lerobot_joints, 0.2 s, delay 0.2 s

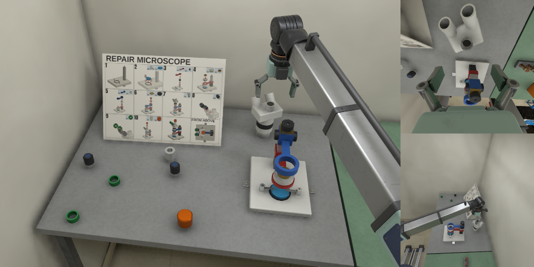R joints 69 99 209 209 0 -99 14, 362 -807 210, 0 0 -100, -99 -13 0, 96. Torso joints 587. Base. Camera 486 142 891, 9 -73 -67, -99 -12 1
{"j1.pos": 68.9, "j2.pos": 99.2, "j3.pos": 208.6, "j4.pos": 208.7, "j5.pos": -0.1, "j6.pos": -99.4, "j7.pos": 13.7, "grip.pos": 100, "t1.pos": 587.1, "forward.pos": 0.0, "left.pos": 0.0, "turn_left.pos": 0.0}

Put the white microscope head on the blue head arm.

{"j1.pos": 69.2, "j2.pos": 96.4, "j3.pos": 228.5, "j4.pos": 228.6, "j5.pos": 0.2, "j6.pos": -96.2, "j7.pos": -8.0, "grip.pos": 100, "t1.pos": 587.1, "forward.pos": 0.0, "left.pos": 0.0, "turn_left.pos": 0.0}
